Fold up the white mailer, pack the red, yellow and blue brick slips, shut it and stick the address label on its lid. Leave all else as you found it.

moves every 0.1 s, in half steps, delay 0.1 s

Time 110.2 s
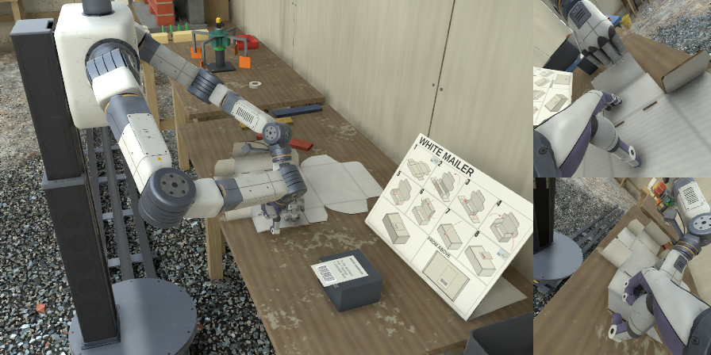C531 R503706534500600499472501596010t518515607i520535572m506543574r490540566l479539560e451639465 L513715569501600498472502596096t515514622i521394624m503387624r488393622l472396602e451649648

Lt501503499m502511503
Lt499503499m502512503
L495522505507500505500t501502499m502513503
Lt502498501m502514503
Lt502496502
Lt499495503m502515504
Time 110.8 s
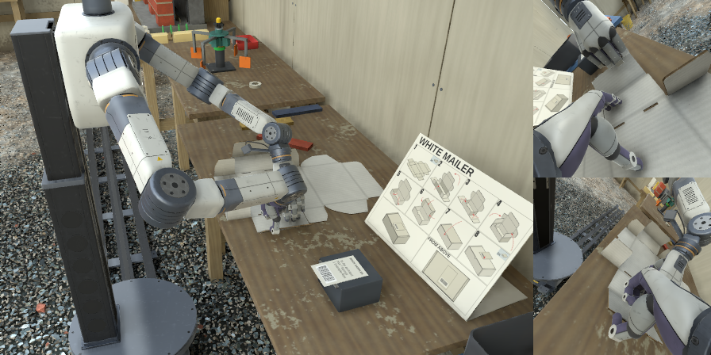C531 R503706534500600500471500596010t518515607i520535572m506543574r490540566l479539560e451639465 L513715569502600498471503596096t516517621i521394624m503389624r488393622l472396602e451649648

Lt501495502m502516504
Lt500494502
L495522509t499494502m502517503
R504510496502504500500 Lm502518503
R506522485502506500500
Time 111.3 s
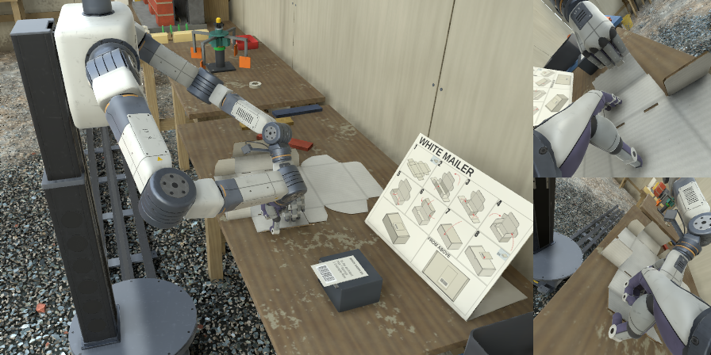C531 R503706534500600500472500596009t517515607i520535572m506543574r490540566l479539560e451639465 L513715569502600498471502596096t516514623i521394624m503390625r488393622l472396602e451649648

R508538471500508500500 Lt499495501m503519503
R508550465 Lm502519503
R507552473 Lm502519503
R505544489 Lt499497501
R499528506 L497524510507502505500
